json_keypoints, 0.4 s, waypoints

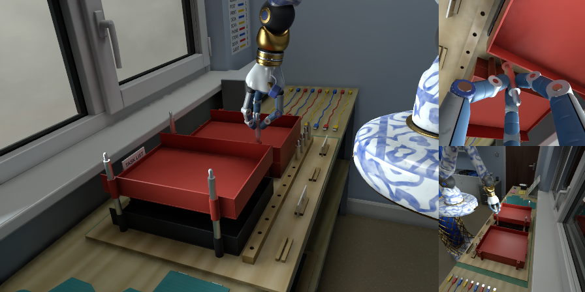R 458 -6 201, 20 2 -98, 98 0 20, 8, tips 0 -12 145, 12 6 146, -10 5 146. Base. Camera 185 745 519, 41 -81 -42, -90 -42 -8
{"arm": {"points": [434.0, -8.1, 318.5, 443.9, -5.9, 198.1, 471.6, -5.8, 203.7], "thumb": [0.0, -12.1, 145.4], "index": [11.7, 6.4, 146.0], "middle": [-9.8, 5.3, 145.9]}, "base": [0.0, 0.0, 0.000]}

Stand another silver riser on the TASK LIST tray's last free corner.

{"arm": {"points": [434.2, -8.3, 309.4, 448.3, -6.0, 189.8, 467.9, -6.0, 193.8], "thumb": [0.0, 0.7, 138.4], "index": [-6.6, -3.5, 134.5], "middle": [7.5, -4.1, 134.7]}, "base": [0.1, 0.1, 0.000]}
